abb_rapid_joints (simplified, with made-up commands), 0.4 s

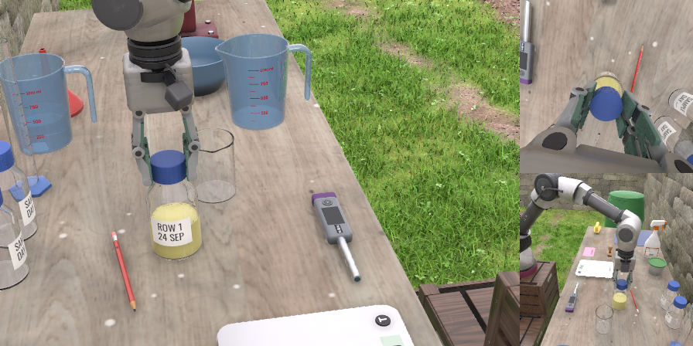R joints 107 35 77 0 67 72, 10 -676 138, 0 0 -100, 2 -100 0, 44. Camera 825 -664 608, -85 11 -52, 15 99 -3
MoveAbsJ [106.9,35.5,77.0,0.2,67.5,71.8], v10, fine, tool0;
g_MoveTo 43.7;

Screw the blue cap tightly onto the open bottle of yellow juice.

MoveAbsJ [106.9,35.7,78.1,0.6,65.8,121.9], v20, fine, tool0;
g_MoveTo 26.0;
